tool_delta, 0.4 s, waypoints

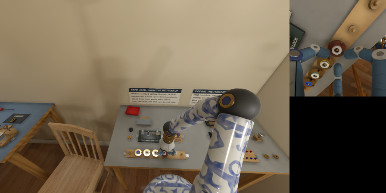R 131 757 353, 1 100 0, 7 0 -100, 30, tips 0 -25 133, 19 11 132, -19 11 132. Base. Camera 804, 0 64 77, 100 0 0

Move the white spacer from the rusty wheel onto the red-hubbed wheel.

R500500506500500500502t500501500i502501500m498500500 B500500500
